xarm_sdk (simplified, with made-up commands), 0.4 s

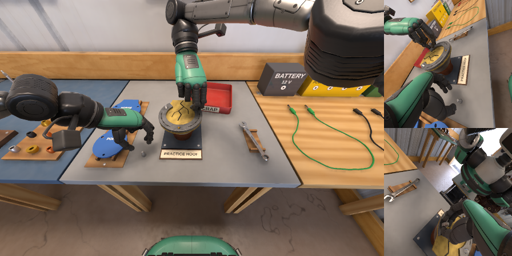R 506 -11 134, 0 2 -100, -97 -24 0, 10, tips 16 33 124, 23 61 124, 6 55 124, -10 43 56, -22 42 51. L 411 157 61, 0 0 -100, -61 79 0, 34, tips 15 -22 124, 24 -71 125, 7 -71 125, -10 -40 66, -22 -39 60. Base. Head 0 34. Camera 183 0 372, 68 0 -73, 0 -100 0
right.set_servo_cartesian([505.5, -11.4, 133.7, -179.8, 1.3, -76.0])
right.set_gripper_position(89)
right.move_thumb(16.3, 32.7, 124.2)
right.move_index(23.2, 60.9, 124.1)
right.move_middle(6.3, 54.7, 124.5)
right.move_ring(-10.4, 43.3, 56.0)
right.move_little(-21.9, 41.9, 50.6)
left.set_servo_cartesian([411.3, 156.9, 61.1, -179.8, -0.1, -142.4])
left.set_gripper_position(299)
left.move_thumb(14.7, -22.3, 124.1)
left.move_index(24.0, -71.5, 125.2)
left.move_middle(6.8, -70.9, 124.9)
left.move_ring(-10.1, -39.8, 66.1)
left.move_little(-21.6, -38.8, 59.6)
base.move(0.0, 0.0, 0.0)
head.move(-0.1, 34.4)

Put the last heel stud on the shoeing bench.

right.set_servo_cartesian([505.6, -11.6, 133.7, -179.8, 1.3, -76.0])
right.set_gripper_position(245)
right.move_thumb(15.3, 24.7, 124.2)
right.move_index(23.2, 67.6, 125.3)
right.move_middle(6.3, 67.9, 125.4)
right.move_ring(-9.3, 39.6, 62.2)
right.move_little(-21.0, 39.7, 55.8)
left.set_servo_cartesian([411.1, 156.6, 61.4, -179.8, -0.1, -142.4])
left.move_thumb(14.5, -22.1, 124.0)
left.move_index(23.7, -71.9, 125.0)
left.move_ring(-10.1, -39.9, 66.1)
left.move_little(-21.3, -38.8, 59.6)
base.move(0.1, -0.1, 0.0)
